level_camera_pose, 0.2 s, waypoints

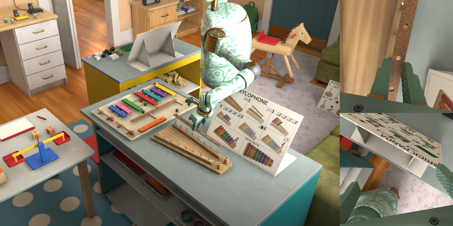R 64 744 2485, -41 91 5, 10 -1 99, 110. L 130 1035 1445, -22 94 26, 77 1 64, 17. Base. Camera 1127, 0 55 84, 100 0 0
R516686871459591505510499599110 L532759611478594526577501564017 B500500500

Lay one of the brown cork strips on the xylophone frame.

R516686871459591504509500600110 L532760610478594526577501564000
